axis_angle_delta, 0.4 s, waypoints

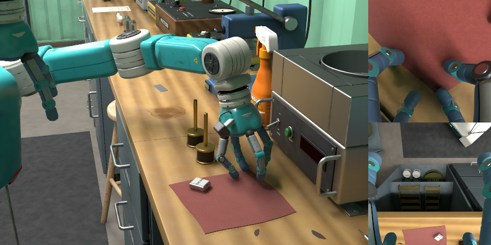R 455 -65 1086, 0 0 -100, 0 100 0, 126, tips 0 -73 123, 72 0 123, 0 72 123, -72 0 123. L 697 253 899, 26 -1 -97, -60 -79 -15, 42, tips 0 30 123, 45 0 123, 0 -25 123, -20 0 123. Camera 1034 -528 1345, -48 79 -38, 85 52 -1

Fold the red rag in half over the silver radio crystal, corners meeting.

right position: 0.0 0.0 0.0
left position: 0.0 0.0 -0.4; gripper: 4.2; thumb: 0.0 0.0 0.0; index: 0.0 0.0 0.0; middle: 0.0 0.0 0.0; ring: 0.0 0.0 0.0
